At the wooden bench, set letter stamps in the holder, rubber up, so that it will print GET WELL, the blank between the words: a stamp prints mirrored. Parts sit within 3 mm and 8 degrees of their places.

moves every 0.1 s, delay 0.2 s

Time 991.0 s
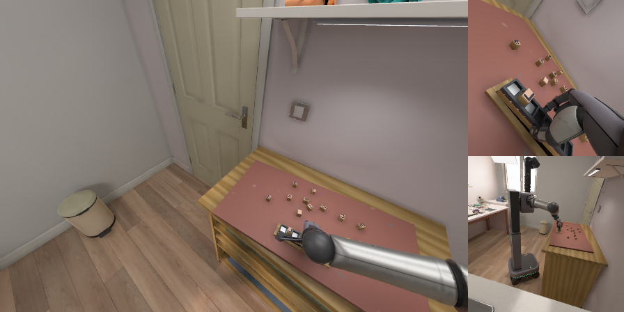C540 R556646313501600500552499585015t513520604i514558605m506537553r491536547e603576254 E500540

Rt503522493i502478492
Rt503521494i502480493
Rt502519494i501481494
R499499500500501500500
R499500500500503499500t502518495i502482495
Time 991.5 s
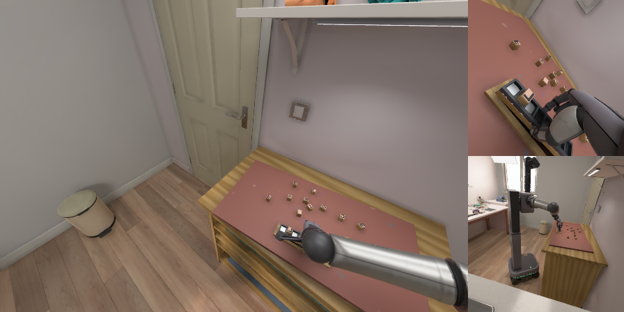C540 R556646313501600500552499585015t513520604i514558605m506537553r491536547e603576254 E500540

R499500500499505499500
R498501499499506499500
R498500500499506499500
R499500500
R499499500500503500500t502520494i501480493
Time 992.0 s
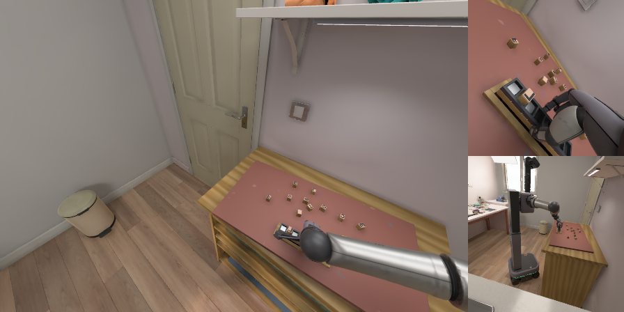C540 R556647313502600500556499583016t513520604i514559605m506537553r491536547e602575256 E500540

hold
hold
hold
hold
hold
